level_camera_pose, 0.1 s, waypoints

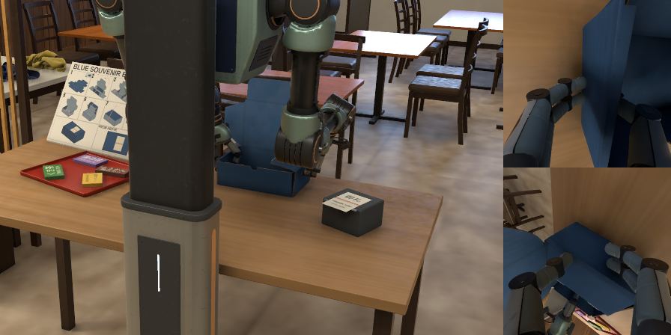R 188 632 1843, -24 83 50, -5 50 -86, 45, tips 0 -28 144, 12 32 146, -12 35 146. L -54 688 1935, 31 95 -4, 87 -30 -39, 12, tips 0 21 143, 12 -8 144, -12 -8 144. Base. Camera 715, 1 33 94, 100 -3 0
R547658711476583550495550414045t500500500i500500500m500500500 L487672734531595496587470461012t500500500i500500500m500500500 B500500500

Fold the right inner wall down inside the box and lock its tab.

R547657711477583551496552414043m500498500 L487674733530595495587470461000t500478491i500516493m500516493
